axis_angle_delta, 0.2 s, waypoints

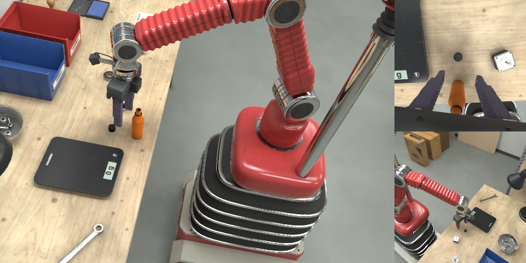R 547 183 80, 1 1 -100, -20 -98 -1, 64. Camera 357 1009 1039, -3 -65 -76, -98 -13 15

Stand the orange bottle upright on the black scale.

position: -0.6 0.1 -0.3; rotation: -0.39 0.92 -0.09 0.1
